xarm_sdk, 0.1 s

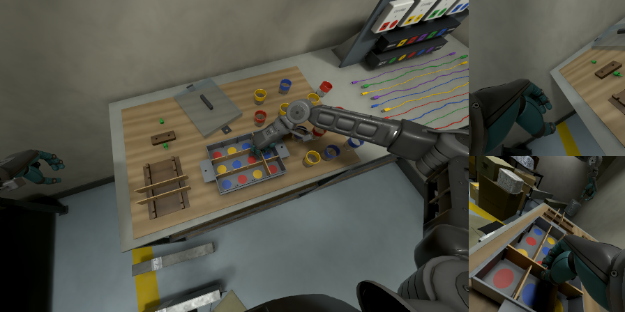R 458 -219 62, -2 3 -100, 2 100 3, 0, tips 15 41 124, 24 54 126, 6 55 125, -10 42 56. L 546 420 200, 0 0 -100, -100 1 0, 27, tips 15 -26 124, 23 -68 125, 6 -68 125, -10 -40 66. Base. Camera 216 -20 697, 38 -14 -91, -33 -94 0
right.set_servo_cartesian([458.3, -218.5, 61.7, 178.2, -1.4, 179.1])
right.set_gripper_position(0)
right.move_thumb(15.3, 41.4, 124.2)
right.move_index(23.7, 54.3, 125.6)
right.move_middle(6.5, 54.5, 124.7)
right.move_ring(-9.8, 42.3, 55.8)
left.set_servo_cartesian([546.4, 420.1, 200.4, 179.9, 0.0, -90.5])
left.set_gripper_position(241)
left.move_thumb(14.7, -25.7, 124.2)
left.move_index(23.4, -67.7, 125.0)
left.move_middle(6.2, -68.1, 125.1)
left.move_ring(-10.1, -40.1, 65.9)
base.move(0.0, 0.0, 0.0)

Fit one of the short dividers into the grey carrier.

right.set_servo_cartesian([458.3, -218.6, 55.7, 178.2, -1.4, 179.1])
right.move_thumb(17.1, 56.3, 118.3)
right.move_index(22.1, 46.5, 122.7)
right.move_middle(5.7, 47.9, 121.9)
right.move_ring(-9.8, 42.4, 55.7)
left.set_servo_cartesian([546.4, 419.8, 200.3, 179.9, 0.0, -90.5])
left.set_gripper_position(243)
left.move_thumb(14.8, -25.4, 124.3)
left.move_ring(-10.2, -40.1, 66.0)
